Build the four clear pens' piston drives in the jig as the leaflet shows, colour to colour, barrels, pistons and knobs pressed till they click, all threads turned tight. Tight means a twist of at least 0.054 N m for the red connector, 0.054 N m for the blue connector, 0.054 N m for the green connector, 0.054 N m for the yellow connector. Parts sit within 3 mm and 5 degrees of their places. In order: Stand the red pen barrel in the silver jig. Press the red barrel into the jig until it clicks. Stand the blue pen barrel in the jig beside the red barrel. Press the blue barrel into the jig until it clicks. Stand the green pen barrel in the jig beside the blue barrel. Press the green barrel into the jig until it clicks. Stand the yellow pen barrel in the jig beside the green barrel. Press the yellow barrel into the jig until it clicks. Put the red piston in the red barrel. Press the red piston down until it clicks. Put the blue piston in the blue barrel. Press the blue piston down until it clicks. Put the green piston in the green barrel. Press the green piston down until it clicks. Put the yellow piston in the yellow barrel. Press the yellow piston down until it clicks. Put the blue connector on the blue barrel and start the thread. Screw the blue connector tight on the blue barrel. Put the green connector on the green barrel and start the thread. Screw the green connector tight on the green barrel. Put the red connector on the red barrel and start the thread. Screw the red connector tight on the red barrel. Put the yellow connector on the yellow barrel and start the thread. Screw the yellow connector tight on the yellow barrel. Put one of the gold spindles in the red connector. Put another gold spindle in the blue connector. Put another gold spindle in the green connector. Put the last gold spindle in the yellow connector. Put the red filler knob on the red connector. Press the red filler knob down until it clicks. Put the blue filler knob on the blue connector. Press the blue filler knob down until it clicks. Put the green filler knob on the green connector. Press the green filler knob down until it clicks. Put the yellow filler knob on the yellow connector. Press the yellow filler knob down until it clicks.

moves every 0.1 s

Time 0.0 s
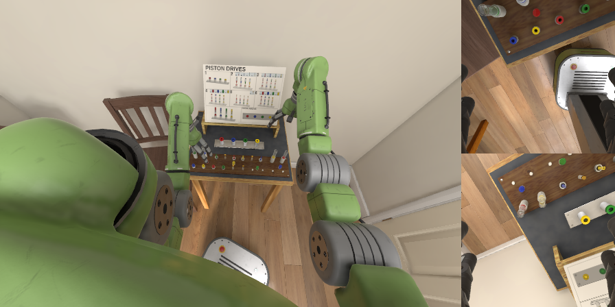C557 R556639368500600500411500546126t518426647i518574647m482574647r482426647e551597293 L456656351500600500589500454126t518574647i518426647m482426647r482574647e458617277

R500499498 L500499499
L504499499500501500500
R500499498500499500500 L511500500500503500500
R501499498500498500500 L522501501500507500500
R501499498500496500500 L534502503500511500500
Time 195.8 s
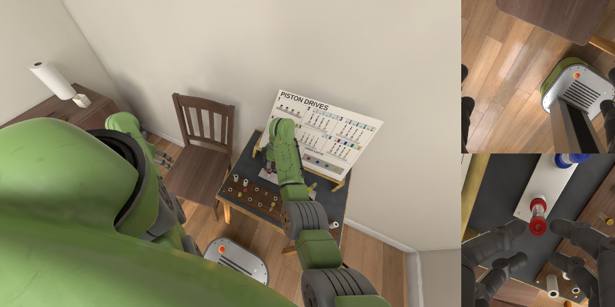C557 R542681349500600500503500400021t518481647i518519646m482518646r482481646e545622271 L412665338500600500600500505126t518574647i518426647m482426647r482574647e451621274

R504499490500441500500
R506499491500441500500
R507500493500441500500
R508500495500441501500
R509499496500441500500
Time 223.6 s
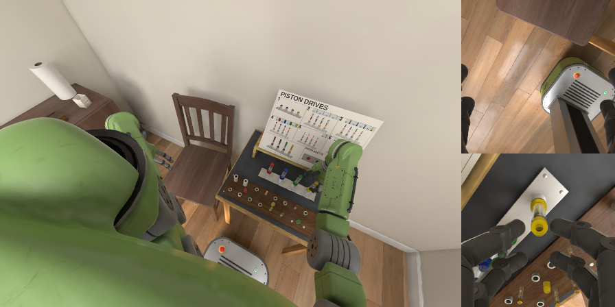C557 R589681324500600500527500404022t518481646i518519647m482519646r482481647e560629252 L411665338500600500600500505126t518574647i518426647m482426647r482574647e451621275

R505500491500441500500
R506500493500441500500
R507499494500442500500
R507499496500450500500
R506500497500461500500e502490499 Le500501500
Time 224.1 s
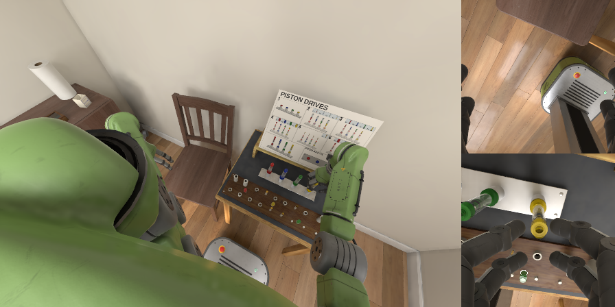C557 R592681321500600500598500481022t518481646i518519647m482519646r482481647e561625250 L411665338500600500600500505126t518574647i518426647m482426647r482574647e451622275

R504500498501475500500
R502499499501487500500
hold
R500499499
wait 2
R501499499
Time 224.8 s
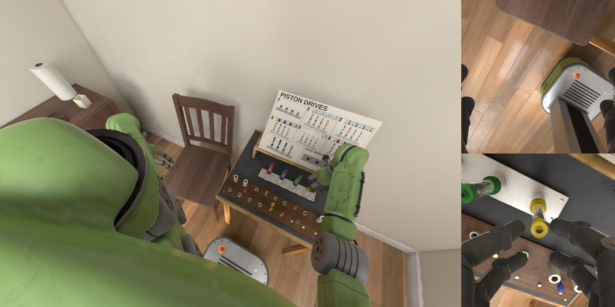C557 R593682320500600501600500498022t518481646i518519647m482519646r482481647e561624250 L411666338500600500600500505126t518574647i518426647m482426647r482574647e451623275

R502498498t500502500i500497500m500498500r500503500
Rt500504500i500495500m500495500r500505500
hold
Rt500504500i500495500m500495500r500505500
Rt500504500i500495500m500495500r500505500
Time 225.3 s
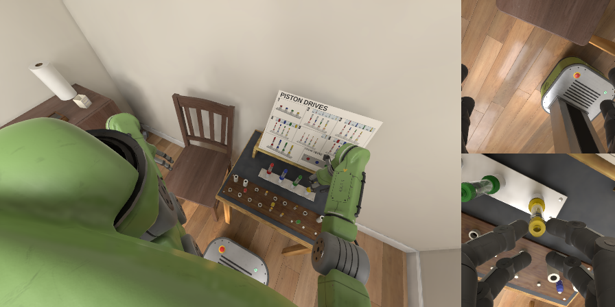C557 R594682320500600501600500498014t518484646i518515647m482514646r482485647e561624250 L411666338500600500600500505126t518574647i518426647m482426647r482574647e451623275

Rt500499500i500498500m500495500r500505500
Ri500500499m500495500r500505500
Ri500500499m500495500r500505500
R500500499m500495500r500505500
Rm500495500r500505500
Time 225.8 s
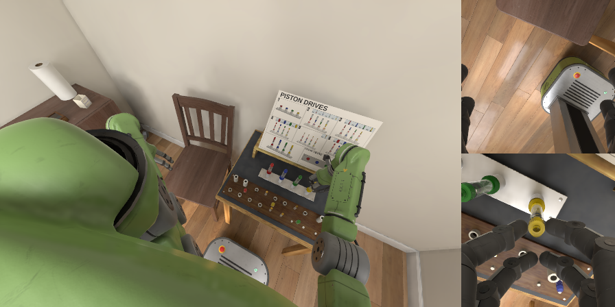C557 R594682320500600501600500498015t518483646i518514646m482508647r482492647e561624250 L411666338500600500600500505126t518574647i518426647m482426647r482574647e451623275

Rt500507498i500490497m500491496r500509496
Rt500514495i500480492m500482490r500518490
Rt500519492i500473487m500475485r500525485
R499500499500503500500i500475487
R498500499500509500500t500518492
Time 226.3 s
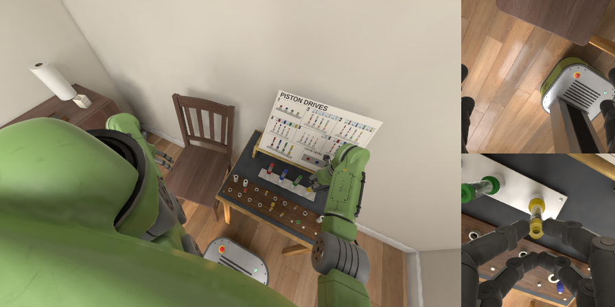C557 R593682320500600500600500497009t518486646i518511646m482505646r482495646e561624250 L411666338500600500600500505126t518574647i518426647m482426647r482574647e451623275

R497499500500521500500t500512495i500483492m500483491r500517491
R495500500500534500500t500507497i500489496m500490495r500510495
R493500502500547500500t500508496i500488495m500488494r500512494
R492500504500555500500t500510496i500485494m500486493r500514493
R493500505500559500500t501513495i500482492m500483491r500517491
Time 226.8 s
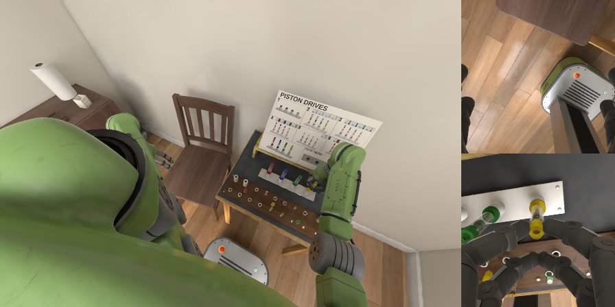C557 R591682322500600501576500434009t518486646i518512646m482506646r482494646e560627251 L411666338500600500600500505126t518574647i518426647m482426647r482574647e451623275

R495500506500560500500t501514494i500480490m500481489r500520489
R497500508500560500500t500516493i500477489m500478488r500522488
R499500508500560501500t500517492i500475487m500476486r500524486
R501500508500560501500
R503500508500560500500
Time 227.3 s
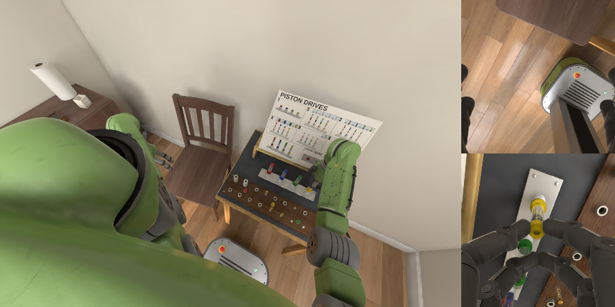C557 R589682325500600500486500401008t518487646i518511646m482505646r482495646e561629255 L411666338500600500600500505126t518574647i518426647m482426647r482574647e451623275

R505500507500560500500
R506499506500560500500
R508500504500560500500
R509500503501560500500
R509500501501560500500
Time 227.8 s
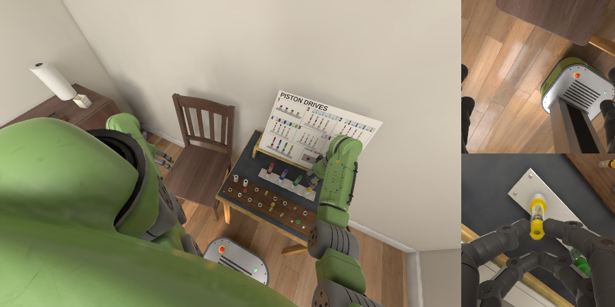C557 R593682329500600500402500479008t518487646i518512646m482505646r482495646e563631258 L411666338500600500600500505126t518574647i518426647m482426647r482574647e451623275

R510500499500560500500
R510500497500560500500
R509500495500560500500
R508500493500560500500
R507500492500559500500
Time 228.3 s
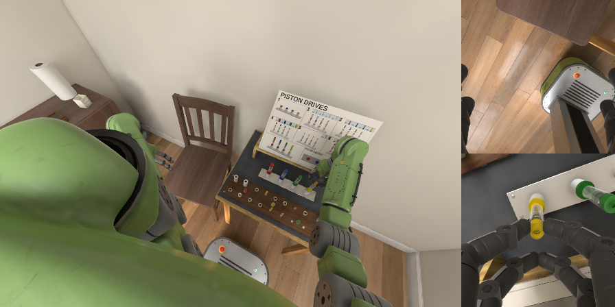C557 R596682328500600500430500571008t519487646i518511646m482505646r482495646e565633258 L412666338500600500600500505126t518574647i518426647m482426647r482574647e451623275

R505500490500559500500
R503500489500560500500
R501500489500560500500
R498500490500560500500
R496501490500560500500
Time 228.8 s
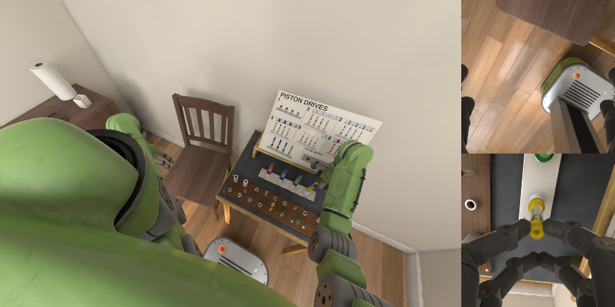C557 R597682323500600500542500591008t519487646i518511646m482505646r482495646e565636255 L411666338500600500600500505126t518574647i518426647m482426647r482574647e451623274

R495500491500558500500
R495500494500548500500
R496500496500535500500t500513494i501481491m500482490r500518490
R498499497500519500500t500504498i500493497m500494497r500507497
R499498498t500499500i500501500m500501500r500499500
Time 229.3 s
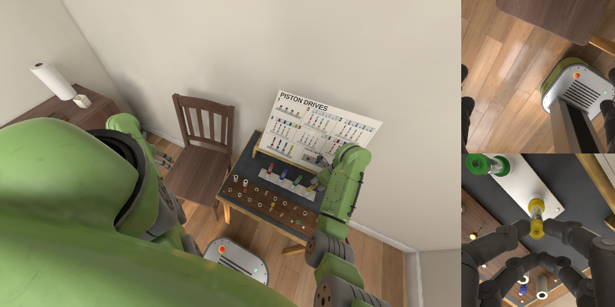C557 R595682321500600500593499537009t519486646i518512646m482505646r482495646e563639253 L411666338500600500600500505126t518574647i518426647m482426647r482574647e451623275

Rt500499500i500501500m500501500r500499500
Rt500498500i500501500m500501500r500498500
Rt500498500i500501500m500502500r500498500
Rt500495500i500505500m500507500r500493500
Rt500495500i500506500m500510500r500490500
Rt500497500i500505500m500510500r500490500
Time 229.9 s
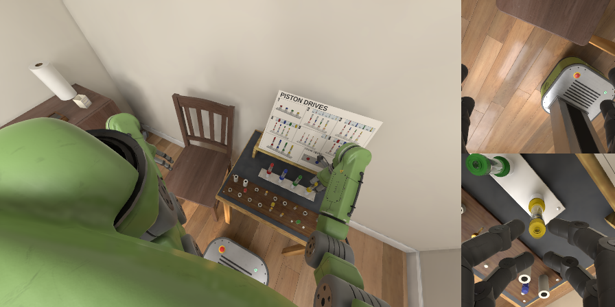C557 R595682321500600500593500537020t519481646i518517646m482512646r482488646e563638253 L411666338500600500600500505126t518574647i518426647m482426647r482574647e451623275

R501499499500497500500t500501500i500502500
R503499501500482500500
R505499502500465500500
R505500504500451500500
R505500505500444500500
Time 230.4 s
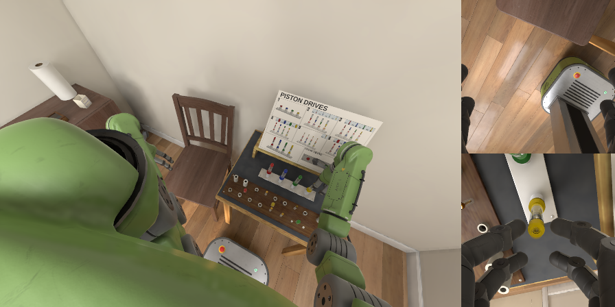C557 R597682322500600500567500574022t519482646i518520647m482519646r482481646e564637254 L411666338500600500600500505126t518574647i518426647m482426647r482574647e451623275

R504499507500442500500t500499500
R502499508500441500500
R500499508501441500500
R498500507501440500500
R496500506500441500500
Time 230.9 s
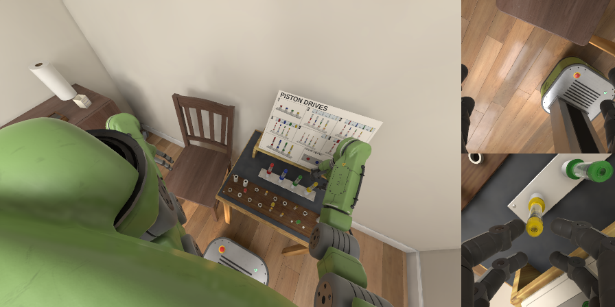C557 R597682327500600500455500589022t519481646i518520647m482519646r482481646e565634257 L411666338500600500600500505126t518574647i518426647m482426647r482574647e451623274

R495499506500441500500
R494499505500441500500
R493500504501440500500
R491500501501441500500
R491499499500441499500
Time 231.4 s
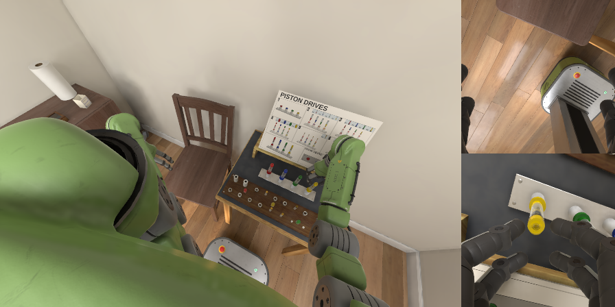C557 R593682329500600500400500502023t519481646i518520647m482519646r482481646e564631259 L411666338500600500600500505126t518574647i518426647m482426647r482574647e451623274

R492499497500441499500
R492499496500441500500
R492500494500441500500
R494500493500440500500
R496500491500441500500
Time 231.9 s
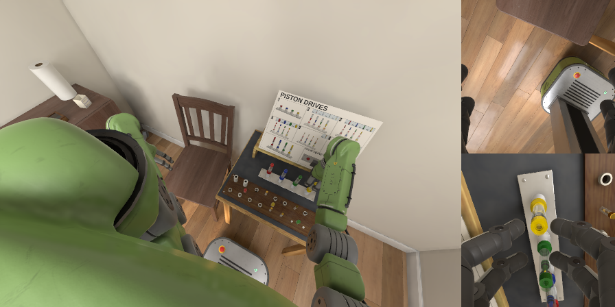C557 R590682327500600500453500412023t519481646i518520647m482519646r482481646e562630256 L411666338500600500600500505126t518574647i518426647m482426647r482574647e451623275

R497499491501441500500
R499499490500441500500
R501499490500440500500
R503500490500441500500
R505500491500441500500
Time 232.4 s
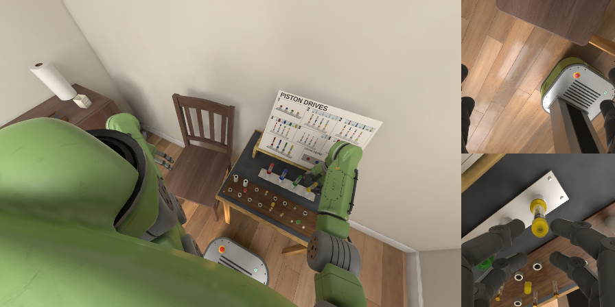C557 R590682322500600500556500417023t519481646i518520647m482519646r482481646e560629252 L411666338500600500600500505126t518574647i518426647m482426647r482574647e451623275

R507500493500440500500
R507500494500442500500
R507500495500451500500
R506499497500461500500
R503499498500475500500
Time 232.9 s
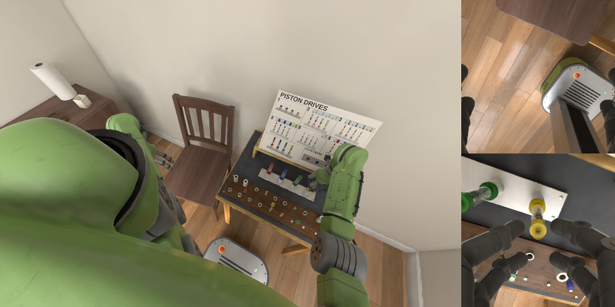C557 R593682320500600500599500487023t519481646i518520647m482519646r482481646e561626250 L411666338500600500600500505126t518574647i518426647m482426647r482574647e451623275

R502499499500487500500
hold
Re500495499
R500500499501500500500
hold
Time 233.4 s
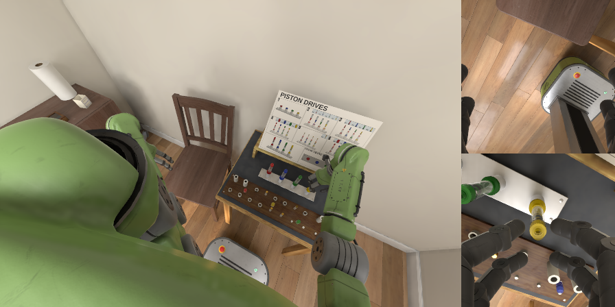C557 R593682320500600501600500499023t519481646i518520647m482519646r482481646e561625250 L411666338500600500600500505126t518574647i518426647m482426647r482574647e451623275

hold
R500499497
Rt500502500i500497500m500498500r500502500
R500499497t500504500i500495500m500496500r500504500
hold
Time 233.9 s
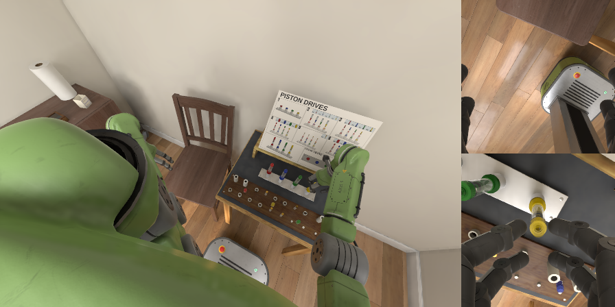C557 R593682320500600501600500499019t519482646i518518647m482518646r482482646e561625249 L411666338500600500600500505126t518574647i518426647m482426647r482574647e451623275

Rt500504500i500495500m500496500r500504500
R501499499t500504500i500495500m500496500r500504500
Ri500498500m500496500r500504500
Rt500499500i500500499m500496500r500504500
Ri500501499m500496500r500504500
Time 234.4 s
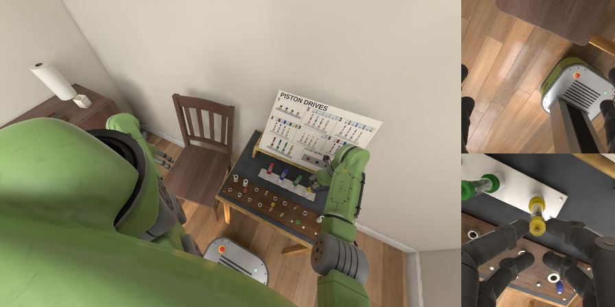C557 R594682320500600501600500499013t519485647i518515647m482512646r482488646e561625249 L411666338500600500600500505126t518574647i518426647m482426647r482574647e451623275

Rm500496501r500504501
Rm500496500r500504500
Rm500495500r500505500
Rt500503499i500496499m500496498r500505498
Rt500510497i500486495m500487494r500513494
Rt500516493i500477489m500478487r500522487
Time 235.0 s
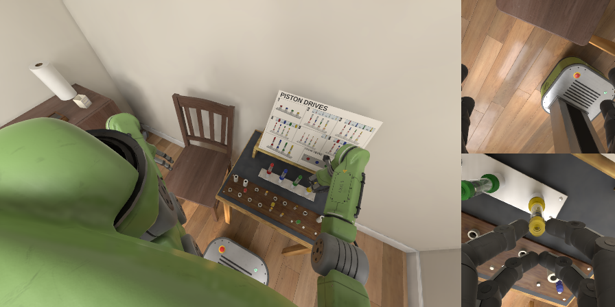C557 R594682320500600501600500499012t519486646i518513646m482506646r482494646e561625249 L411666338500600500600500505126t518574647i518426647m482426647r482574647e451623275

R500499499500501500500t500518492i500475488m500476486r500524486
R499500499500504500500m500476486r500524486
R498500500500509500500
R496499500500521500500
R495499500500534500500m500477487
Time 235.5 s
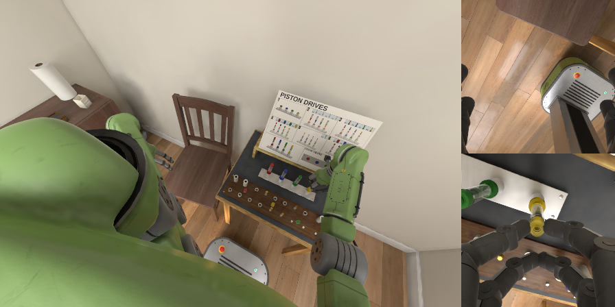C557 R593682320500600500599500488009t519487646i518512645m482505645r482495645e561626250 L411666338500600500600500505126t518574647i518426647m482426647r482574647e451623275

R494500502500546500500
R493500504500555500500
R493500506500559500500
R495500507500560500500
R497500508500560500500
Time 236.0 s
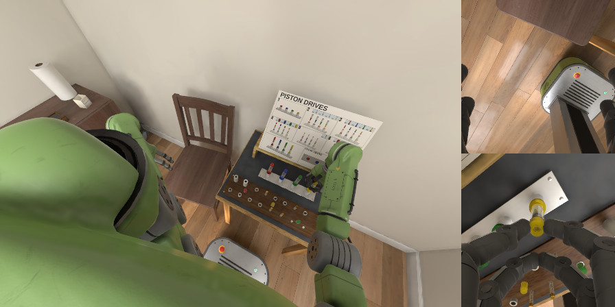C557 R589682323500600500540500408009t519487646i518512645m482505645r482495645e560629252 L411666338500600500600500505126t518574647i518426647m482426647r482574647e451623275

R499500508500560500500
R501500508500560500500
R503500508500560501500
R505500507501561501500
R506500505501561500500
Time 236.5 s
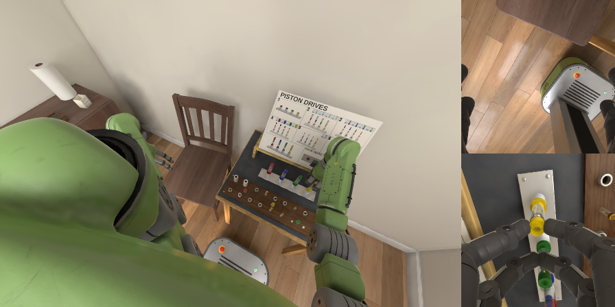C557 R590682327500600500445500416009t519487646i518512645m482505645r482495645e562630256 L411666338500600500600500505126t518574647i518426647m482426647r482574647e451623275

R508500503500560500500
R509500502500560500500
R509500500500560500500
R509500498500560500500
R509500496500560501500
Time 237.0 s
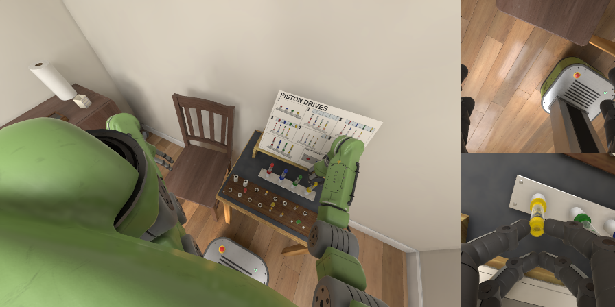C557 R594683329500600500403500523009t519487646i518512645m482505645r482495645e564632259 L411666338500600500600500505126t518574647i518426647m482426647r482574647e451623275

R508500495500560500500
R507500493500560500500
R505500491500560500500
R503500490500560500500
R502500490500560500500
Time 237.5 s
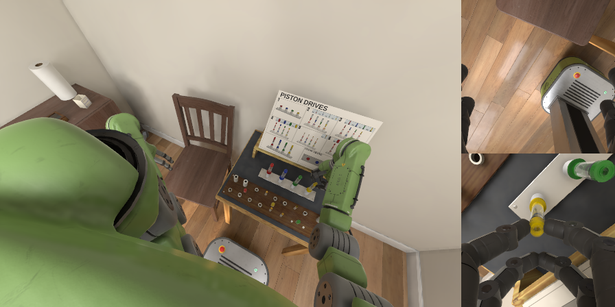C557 R598683326500600500477500597009t518487646i518512645m482505645r482495645e565634257 L411666338500600500600500505126t518574647i518426647m482426647r482574647e451623275

R500500490500560500500
R498500490500560500500
R496500491500560500500
R494500493500558500500
R494500495500548500500
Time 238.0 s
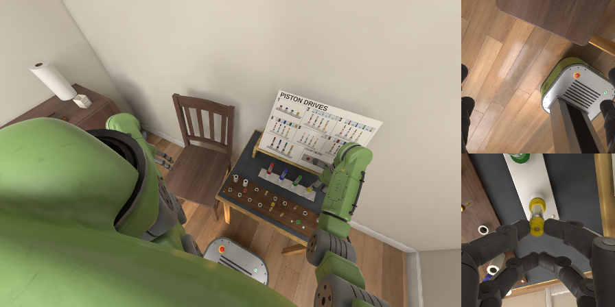C557 R596683321500600500576500565009t519487646i518512645m482505645r482495645e564638253 L411666338500600500600500505126t518574647i518426647m482426647r482574647e451623275

R495500496500535500500t500513494i500482492m500482490r500518490
R498499497500519500500t500504498i500494498m500494497r500506497
R500498499t500499500i500501500m500501500r500499500
R500498499t500499500i500501500m500501500r500499500
Rt500499500i500502500m500502500r500499500
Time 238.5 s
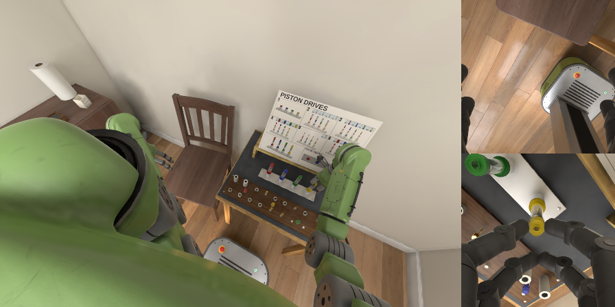C557 R595682320500600500593500537013t519485646i518514646m482507646r482493646e563639253 L411666338500600500600500505126t518574647i518426647m482426647r482574647e451623275

Rt500498500i500502500m500502500r500498500
Rt500495500i500505500m500506500r500494500
Rt500495500i500505500m500510500r500490500
Rt500497500i500503500r500490500
R501500499500497500500t500501501m500507501r500493501
R503500500500482500500
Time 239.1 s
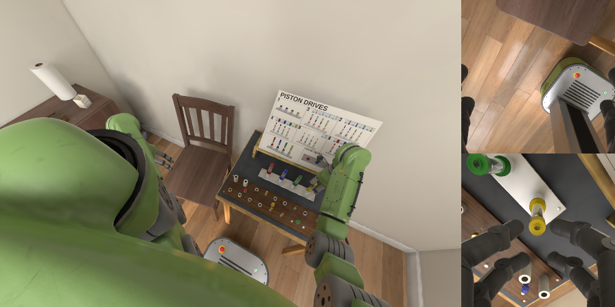C557 R595682320500600500593500537023t519480646i518519646m482516646r482484646e563639253 L411666338500600500600500505126t518574647i518426647m482426647r482574647e451623275

R505499502500466500500t500501500
R505499504501453500500r500499500
R505500506501446500500
R504500506500443500500
R503499507500442500500
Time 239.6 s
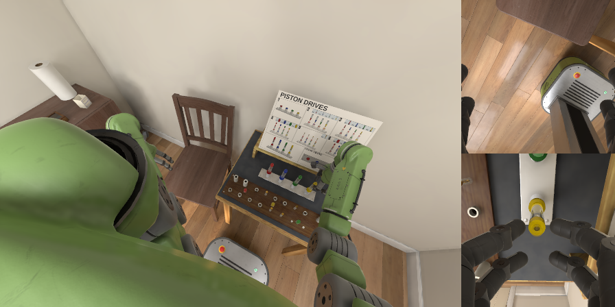C557 R598682323500600500532500595022t519481646i518519646m482519647r482481647e565636255 L411666338500600500600500505126t518574647i518426647m482426647r482574647e451623275

R500499508500442500500
R499499508501443500500
R497500507501443500500
R495500506500443499500
R493500504500443499500
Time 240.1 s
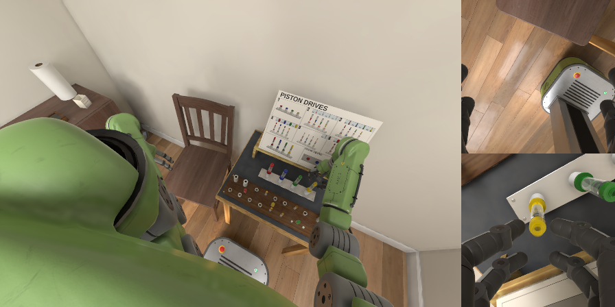C557 R597683327500600500441500581022t519481646i518519646m482519647r482481647e565633258 L411666338500600500600500505126t518574647i518426647m482426647r482574647e451623274

R493499503500444500500
R494499502500452500500
R495499501501462500500
R497500499501476500500
R498500499500487500500
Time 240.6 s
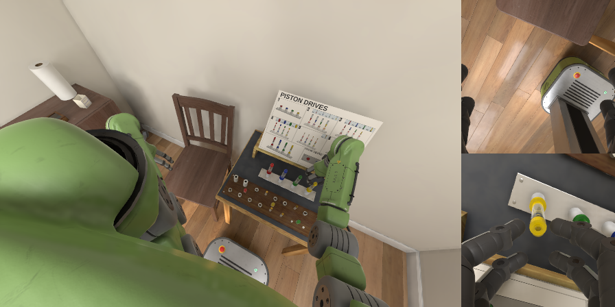C557 R594683329500600501400500506022t519481646i518519646m482519647r482481647e564632258 L411666338500600500600500505126t518574647i518426647m482426647r482574647e451623274

R499499499
hold
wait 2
R500500499t500502500i500498500m500497500r500503500
Rt500505500i500496500m500495500r500505500
hold
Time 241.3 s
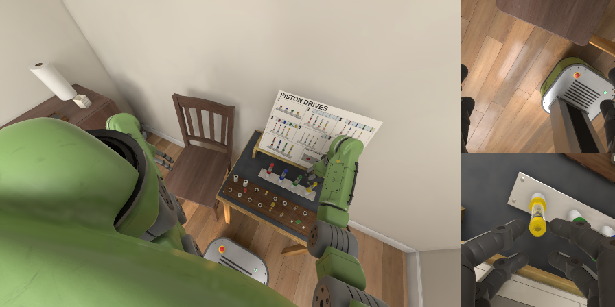C557 R593683329500600500400500502019t519483646i518518646m482517647r482483647e564632259 L411666338500600500600500505126t518574647i518426647m482426647r482574647e451623275

Rt500505500i500496500m500495500r500505500
Rt500505500i500496500m500495500r500505500
Rt500499500i500496500m500495500r500505500
Rt500499500i500501500m500495500r500505500
Rm500495500r500505500
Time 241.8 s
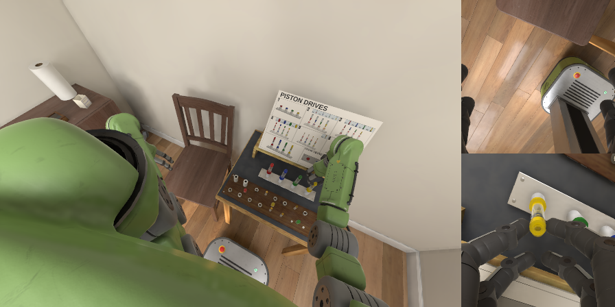C557 R593683329500600500400500502013t519485647i518515647m482510647r482490647e564632259 L411666338500600500600500505126t518574647i518426647m482426647r482574647e451623275

Rm500495500r500505500
Rt500508497i500490497m500490496r500510496
Rt500524488i500467483m500470481r500530481
Rt500536477i500452465m500455461r500545461
Rt500539472i500450457m500453454r500547454
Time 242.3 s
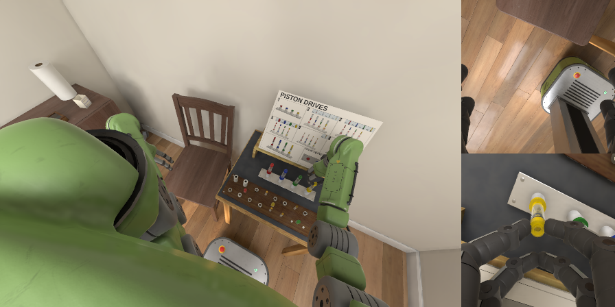C557 R593683329500600500400500502008t519488646i518512645m482504645r482495645e564632259 L411666338500600500600500505126t518574647i518426647m482426647r482574647e451623274

R501499499500503500500
R502499498500508500500r500546456
R503499498500518500500t500537474i500450458m500454456
R504499498500529500500
R506500497500541500500
